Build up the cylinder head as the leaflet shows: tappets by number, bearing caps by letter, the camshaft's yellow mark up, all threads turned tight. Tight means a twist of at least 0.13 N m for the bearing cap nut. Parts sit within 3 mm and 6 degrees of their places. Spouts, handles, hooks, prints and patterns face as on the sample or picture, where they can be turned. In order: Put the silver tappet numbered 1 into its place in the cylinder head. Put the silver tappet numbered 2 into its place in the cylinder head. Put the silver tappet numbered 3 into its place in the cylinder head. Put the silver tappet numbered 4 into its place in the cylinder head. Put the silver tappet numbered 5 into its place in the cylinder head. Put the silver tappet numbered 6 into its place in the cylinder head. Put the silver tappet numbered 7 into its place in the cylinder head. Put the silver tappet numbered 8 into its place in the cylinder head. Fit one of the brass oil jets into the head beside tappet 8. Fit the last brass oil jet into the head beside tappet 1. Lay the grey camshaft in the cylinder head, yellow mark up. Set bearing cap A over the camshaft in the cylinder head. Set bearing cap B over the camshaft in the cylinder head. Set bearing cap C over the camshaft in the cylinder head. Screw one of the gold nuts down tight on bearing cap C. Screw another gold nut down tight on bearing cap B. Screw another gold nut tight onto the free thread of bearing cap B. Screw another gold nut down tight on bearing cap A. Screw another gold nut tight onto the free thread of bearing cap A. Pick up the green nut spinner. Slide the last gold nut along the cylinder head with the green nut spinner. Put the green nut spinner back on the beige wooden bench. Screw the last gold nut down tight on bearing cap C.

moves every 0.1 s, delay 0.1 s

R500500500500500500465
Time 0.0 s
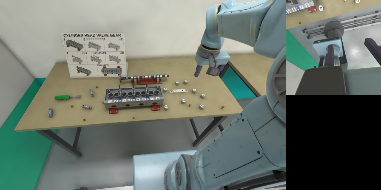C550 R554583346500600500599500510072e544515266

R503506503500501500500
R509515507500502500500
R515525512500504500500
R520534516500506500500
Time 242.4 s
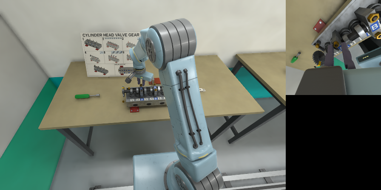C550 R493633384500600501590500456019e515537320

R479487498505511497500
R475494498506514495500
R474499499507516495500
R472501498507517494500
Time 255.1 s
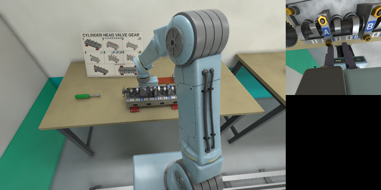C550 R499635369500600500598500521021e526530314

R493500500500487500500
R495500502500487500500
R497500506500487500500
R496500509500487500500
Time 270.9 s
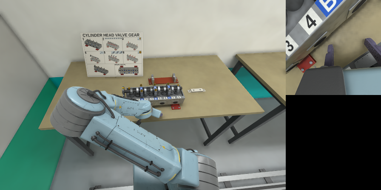C550 R510666358523583551591500459072e461564291

hold
R497491495
R494481489
R489473488498502501500e526460481
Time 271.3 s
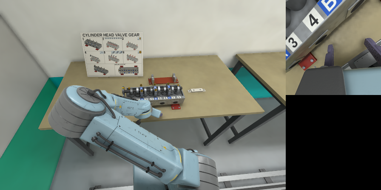C550 R509663356524583551591500459071e462561289

R485470492497505501500
R484470498497507502467
R482473506496509503500e558456514
R479475513495511503500e551469520
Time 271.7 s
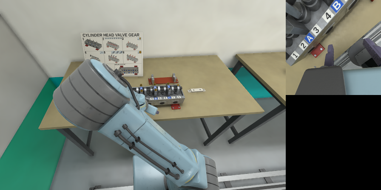C550 R503650354525585546587500451064e479541285

R477478516493513504500e538482522
R475478521493515506500
R474479523493515506500
R474480523493515506500
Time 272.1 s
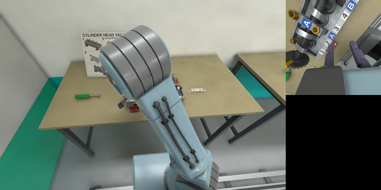C550 R492639361527591532575500434038e496532294

R474480523494515507500
R474480525494516507500
R473479524495516508500
R473480524495515508500
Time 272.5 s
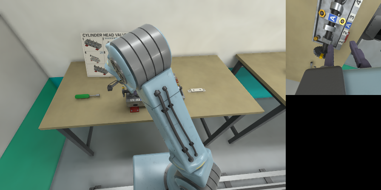C550 R480630372524596516557500418038e498534302

R474479524496515508500
R473480525496515508500
R473480524497515508500
R472480525498516509500
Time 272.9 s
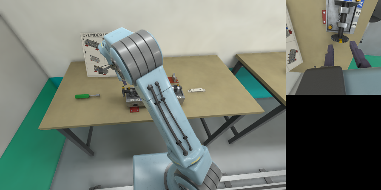C550 R468621382514599505537499407039e496540311

R473489524498515509500
R474500524498514509500
R480520519499511506500
R489540511500506503500
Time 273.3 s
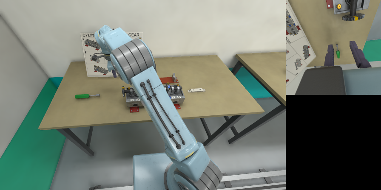C550 R456618393502600500515499401038e492549320

R495551505501503502500
R499552502
R500551500
R500551499
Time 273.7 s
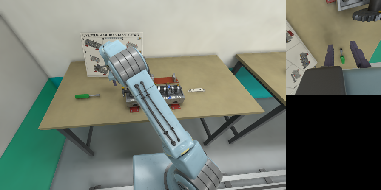C550 R454640395500600500511500401038e488558326

R501542499
R501530500
R500516501
R500506500
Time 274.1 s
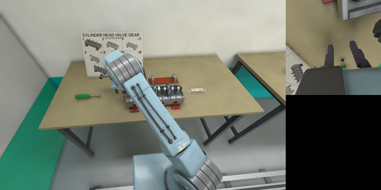C550 R454656395500600500511500401038e485565330

hold
R500500500
hold
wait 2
B500505500
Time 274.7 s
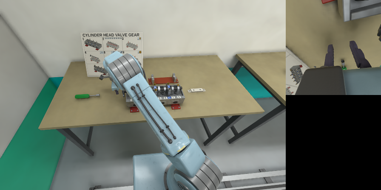C550 R454657395500600500511500401038e485566330

B500514500
B500527500
B500538500
B499547501
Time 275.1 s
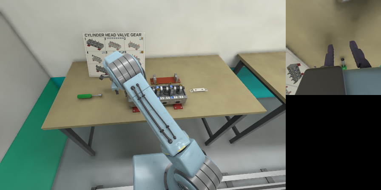C550 R454657395500600500511500401038e484566330

B499554501
B501559500
B501561500
B499561500
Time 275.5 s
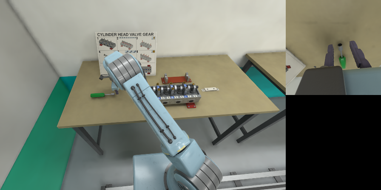C550 R454657395500600500511500401038e485566330

B499558501
B501553501
B501545500
B499536500
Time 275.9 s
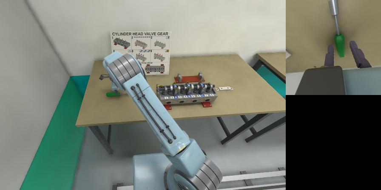C550 R454657395500600500511500401038e485566330

B499526500
B501515500
hold
hold
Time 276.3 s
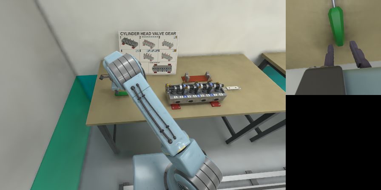C550 R455657395500600500511500401038e485566330

hold
hold
hold
hold
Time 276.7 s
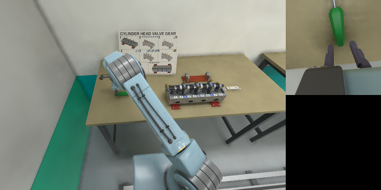C550 R454657395500600500511500401038e485566330

hold
R500499501
hold
R501500500500501500500
hold
R500500500
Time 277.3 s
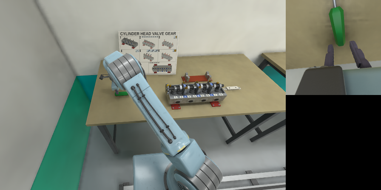C550 R454657395500600500510500401038e485566330

hold
hold
R501507500
R502514500
R502516500
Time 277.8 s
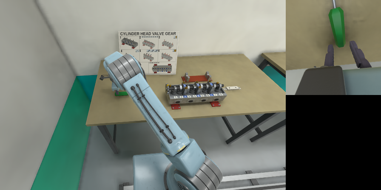C550 R455659395500600500510500401038e485566330

R501515500
R500513500
R500512500
R500508499500499500500
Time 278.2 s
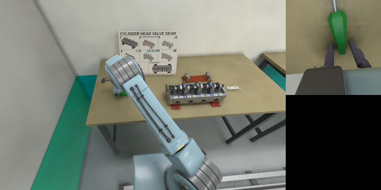C550 R455665395500600500510500400038e484570332

R500504498500499500485
R500501498
R500500498
hold
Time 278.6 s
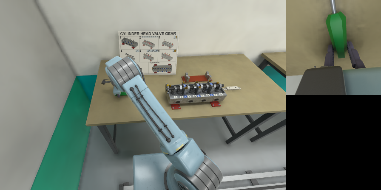C550 R455667394500600500511500401031e484570332

hold
hold
R500500500500500500490
hold
hold
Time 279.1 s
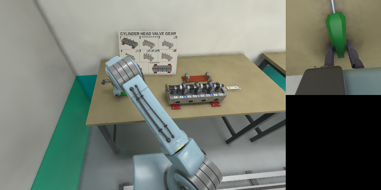C550 R455667394500600500511500401030e483570332

R500488500
R500474500
R503460501500501500500
R507452503500503500500
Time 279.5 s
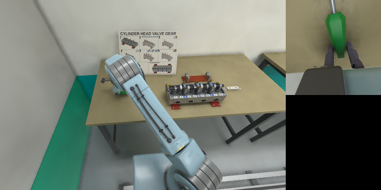C550 R455662394500600500511500401030e484567331

R517453506500508500500
R528461511499513501500
R537473515499516501500
R541483515500517501500
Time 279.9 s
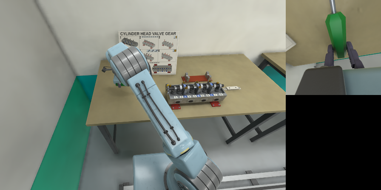C550 R463642397499600500499500400030e491557328

R542487516501518501500
R543489516500519501500
R543490516500519501500
R542490516500518501500
